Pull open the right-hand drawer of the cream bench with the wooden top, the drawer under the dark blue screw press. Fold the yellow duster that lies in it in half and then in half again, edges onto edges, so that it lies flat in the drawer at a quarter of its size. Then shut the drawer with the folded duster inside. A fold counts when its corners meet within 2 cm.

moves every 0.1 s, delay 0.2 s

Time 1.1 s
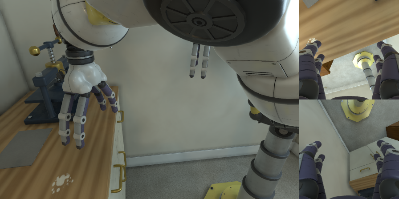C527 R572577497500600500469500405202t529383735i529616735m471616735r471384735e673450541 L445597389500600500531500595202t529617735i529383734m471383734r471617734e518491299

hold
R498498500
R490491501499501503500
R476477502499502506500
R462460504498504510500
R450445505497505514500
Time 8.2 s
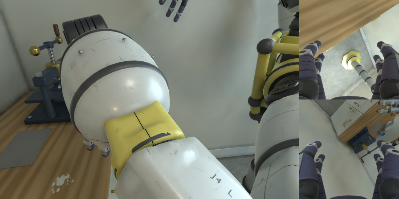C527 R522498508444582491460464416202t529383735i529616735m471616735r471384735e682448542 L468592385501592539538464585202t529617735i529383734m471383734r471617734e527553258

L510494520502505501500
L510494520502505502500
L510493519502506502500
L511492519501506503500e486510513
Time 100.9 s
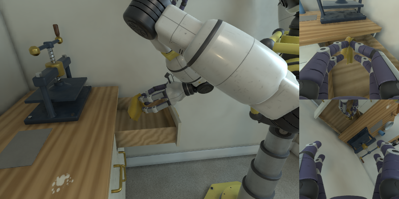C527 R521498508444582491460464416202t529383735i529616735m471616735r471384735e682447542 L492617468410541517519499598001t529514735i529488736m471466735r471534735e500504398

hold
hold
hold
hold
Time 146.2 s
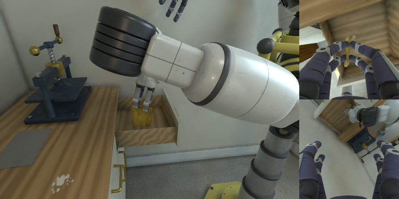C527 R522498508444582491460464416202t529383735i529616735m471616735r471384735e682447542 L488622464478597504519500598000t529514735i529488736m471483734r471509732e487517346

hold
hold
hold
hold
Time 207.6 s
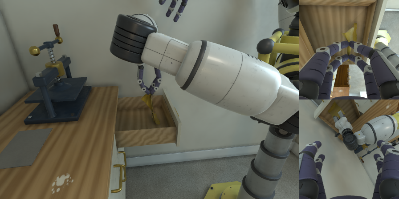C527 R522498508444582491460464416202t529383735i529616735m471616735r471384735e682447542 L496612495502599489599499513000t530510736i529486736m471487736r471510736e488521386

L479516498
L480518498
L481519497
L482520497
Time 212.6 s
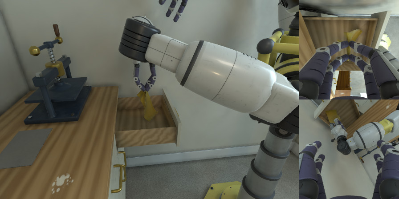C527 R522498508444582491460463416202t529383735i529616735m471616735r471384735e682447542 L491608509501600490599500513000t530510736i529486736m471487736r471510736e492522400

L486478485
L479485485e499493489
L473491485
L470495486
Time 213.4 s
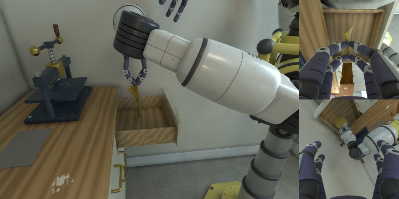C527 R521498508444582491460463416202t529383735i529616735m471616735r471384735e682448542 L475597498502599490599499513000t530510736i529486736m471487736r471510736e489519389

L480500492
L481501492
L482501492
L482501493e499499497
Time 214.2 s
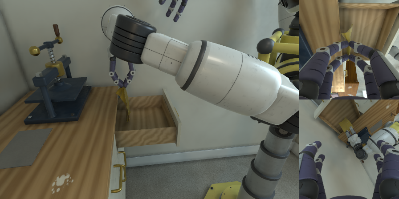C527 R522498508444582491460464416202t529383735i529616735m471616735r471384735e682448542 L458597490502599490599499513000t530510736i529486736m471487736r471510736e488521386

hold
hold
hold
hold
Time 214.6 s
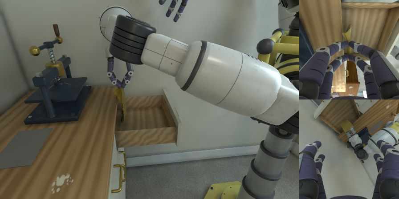C527 R522498508444582491460464416202t529383735i529616735m471616735r471384735e682448542 L457597490501599490599500513000t530510736i529486736m471487736r471510736e488521385

hold
hold
hold
hold
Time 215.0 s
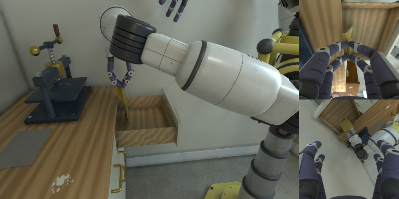C527 R522498508444582491460464416202t529383735i529616735m471616735r471384735e682448542 L457597490501599490599500513000t530510736i529486736m471487736r471510736e488521385

hold
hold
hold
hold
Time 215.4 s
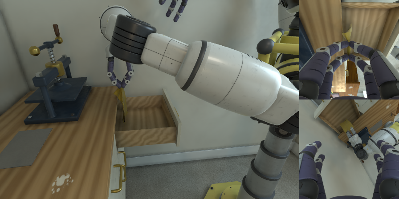C527 R522498508444582491460464416202t529383735i529616735m471616735r471384735e682448542 L457597490501599490599500513000t530510736i529486736m471487736r471510736e488521385

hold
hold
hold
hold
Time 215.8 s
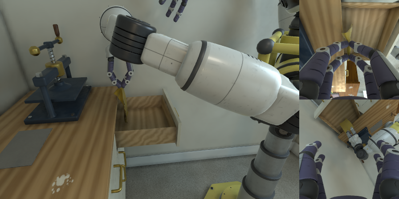C527 R522498508444582491460464416202t529383735i529616735m471616735r471384735e682448542 L457597490501599490599500513000t530510736i529486736m471487736r471510736e488521385

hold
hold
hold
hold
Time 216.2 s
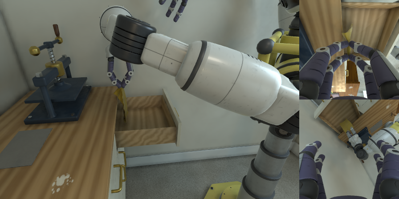C527 R522498508444582491460464416202t529383735i529616735m471616735r471384735e682448542 L457597490501599490599500513000t530510736i529486736m471487736r471510736e488521385

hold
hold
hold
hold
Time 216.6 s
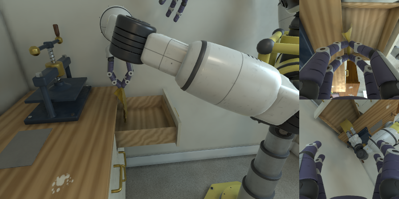C527 R522498508444582491460464416202t529383735i529616735m471616735r471384735e682448542 L457597490501599490599500513000t530510736i529486736m471487736r471510736e488521385

L502507500
L504514500
L508517501
L513515501
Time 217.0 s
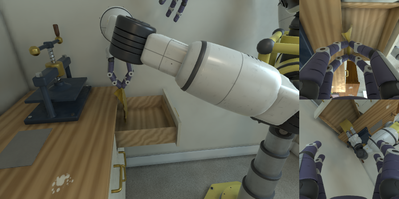C527 R522498508444582491460464416202t529383735i529616735m471616735r471384735e682448542 L458601490501599490599500513000t530510736i529486736m471487736r471510736e487522385

L519512501
L522511502
L522510503
L522512502
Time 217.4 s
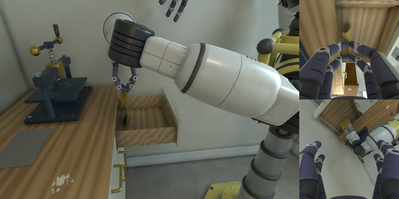C527 R522498508444582491460463416202t529383735i529616735m471616735r471384735e682448542 L466606491500599490599501513000t530510736i529486736m471487736r471510736e487523384

L522515502
L521519502
L521521502e499503501
L521522502e499504503
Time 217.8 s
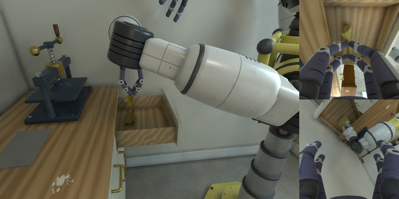C527 R522498508444582491460464416202t529383735i529616735m471616735r471384735e682448542 L475613492500599489599501513000t530510736i529486736m471487736r471510736e486525384

L520521502
L519522502
L520523502
L521522502
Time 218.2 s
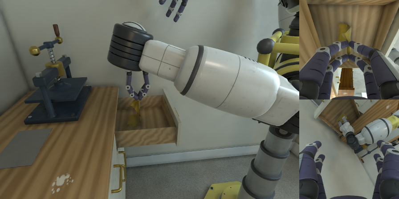C527 R522498508444582491460464416202t529383735i529616735m471616735r471384735e682447542 L483621493500599489599501513000t530510736i529486736m471487736r471510736e486527385

L520520502
L520517502
L520516502
L521515503
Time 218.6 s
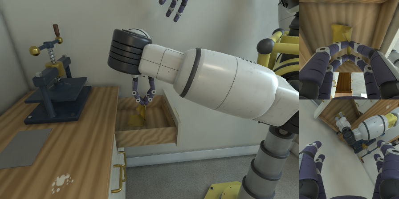C527 R521498508444582491460464416202t529383735i529616735m471616735r471384735e682447542 L492631494501599489599501513000t530510736i529486736m471487736r471510736e485530386

L520514502
L520513502e501502506
L520512502e501502506
L519509502e501502506
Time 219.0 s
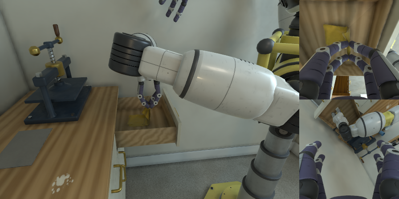C527 R521498508444582491460464416202t529383735i529616735m471616735r471384735e682447542 L500636495501599489599501513000t530510736i529486736m471487736r471510736e485532389

L517507501e501501505
L515505502
L512502502
L507499501
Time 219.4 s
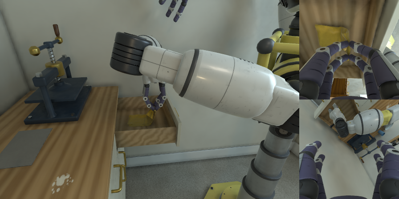C527 R522498508444582491460464416202t529383735i529616735m471616735r471384735e682447542 L508640496501599490599501513000t530510736i529486736m471487736r471510736e486532391

L495493499
L484487498
L478484498
L477484498
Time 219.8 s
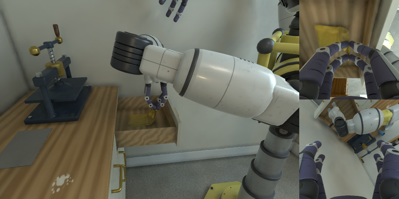C527 R522498508444582491460463416202t529383735i529616735m471616735r471384735e682447542 L506637496501599490599501513000t530510736i529486736m471487736r471510736e486532390

L480487498
L484489498
L491494499
hold
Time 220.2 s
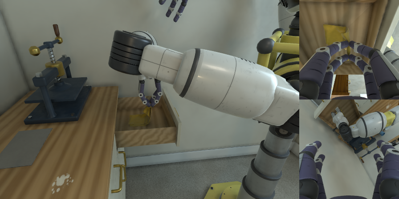C527 R521498508444582491460464416202t529383735i529616735m471616735r471384735e682447542 L497631495502599490599499513000t530510736i529486736m471487736r471510736e485531387

hold
hold
hold
hold
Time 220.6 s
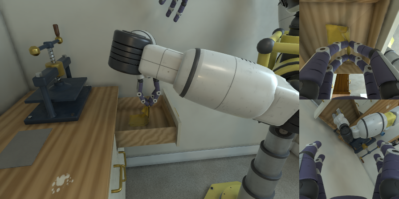C527 R522498508444582491460464416202t529383735i529616735m471616735r471384735e682447542 L497631495501599490599500513000t530510736i529486736m471487736r471510736e485530387

hold
L504505499501500500500
L508510498503500500500
L512514497505500501500
L513515496506500501500
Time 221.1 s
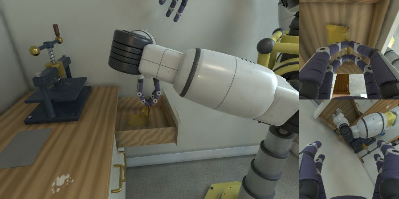C527 R522498508444582491460464416202t529383735i529616735m471616735r471384735e682447542 L498632495501600491599500513000t530510736i529486736m471487736r471510736e485531386

L513515496506500500500e496503484
L513516496506500499500e496505485
L511513497505500500500
L509511497504500500500
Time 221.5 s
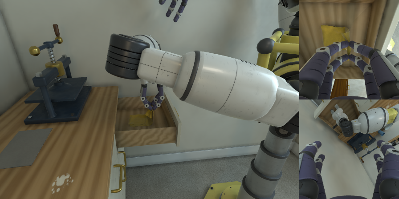C527 R522498508444582491460463416202t529383735i529616735m471616735r471384735e682448542 L503639494499600499599501513000t530510736i529486736m471487736r471510736e483533380

hold
L501502499
L500500500
hold
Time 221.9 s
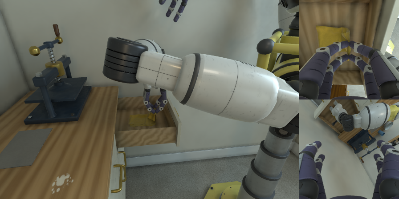C527 R521498508444582491460463416202t529383735i529616735m471616735r471384735e682448542 L506642493499600503599501513000t530510736i529486736m471487736r471510736e482534378

hold
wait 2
L496504496501499500500
L492509492503497500500
L489513488504495500500
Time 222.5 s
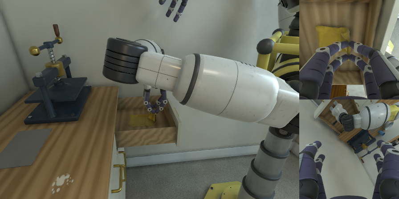C527 R522498508444582491460464416202t529383735i529616735m471616735r471384735e682448542 L507642493499600503599500513000t530510736i529486736m471487736r471510736e482535377

L488514488504494500500
L489512489503495501500
L491510491503496501500
L495505495
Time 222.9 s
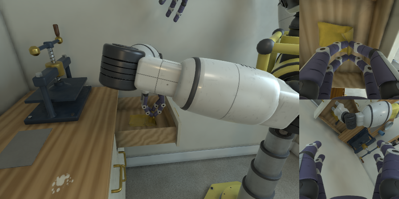C527 R521498508444582491460463416202t529383735i529616735m471616735r471384735e683448542 L501648488498600508598500521000t530510736i529486736m471487736r471510736e480538368

L498502498
hold
hold
hold
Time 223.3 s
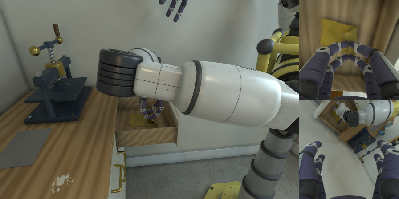C527 R522498508444582491460463416202t529383735i529616735m471616735r471384735e682448542 L500650487497599510597500523000t530510736i529486736m471487736r471510736e480539366

L498502502499502500500
L497505504498504499500
L496506506498505499500
L495506507498505500500
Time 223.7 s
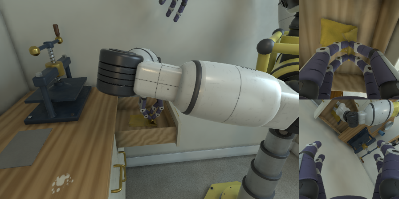C527 R522498508444582491460464416202t529383735i529616735m471616735r471384735e682448542 L499650488498600509598500520000t530510736i529486736m471487736r471510736e480540367

L495506507498505500500
L495506507498505500500
L495506507499506500500
L495507507499506500500
